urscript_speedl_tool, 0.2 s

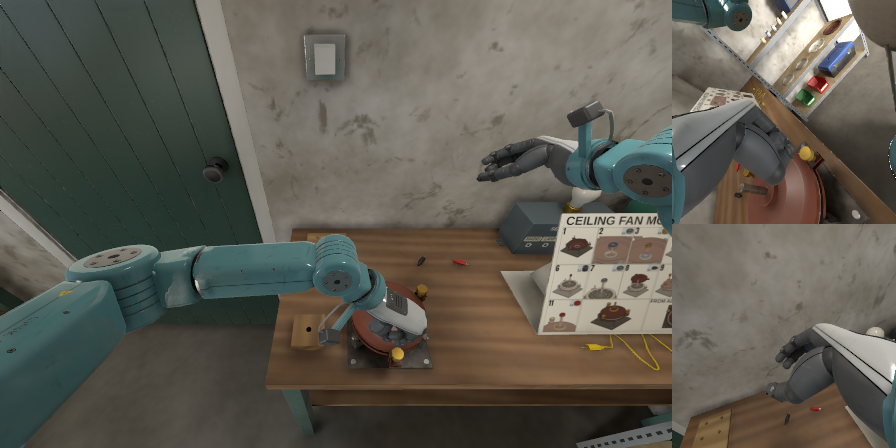R 283 250 416, -63 64 44, 57 0 82, 34, tips 15 22 124, 24 72 126, 7 71 125. L 116 482 201, 8 100 0, -99 8 15, 0, tips 22 -44 81, 17 -47 124, 6 -44 74. Base. Head 0 43. Camera 630, 0 68 73, 100 0 0

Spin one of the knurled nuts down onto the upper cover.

speedl(in_tool([0.000, 0.000, 0.000, 0.00, 0.00, 0.00]), a=5) # right
rq_move(164) # right
set_thumb([0.000, 0.000, 0.000]) # right
set_index([0.000, 0.000, 0.000]) # right
set_middle([0.000, 0.000, 0.000]) # right
speedl(in_tool([-0.017, 0.012, 0.019, 0.25, -0.05, -0.60]), a=5) # left
rq_move(255) # left
set_thumb([0.000, 0.000, 0.000]) # left
set_index([0.000, 0.000, 0.000]) # left
set_middle([0.000, 0.000, 0.000]) # left
set_base([0.000, 0.000, 0.00])
set_head([0.00, 0.00])
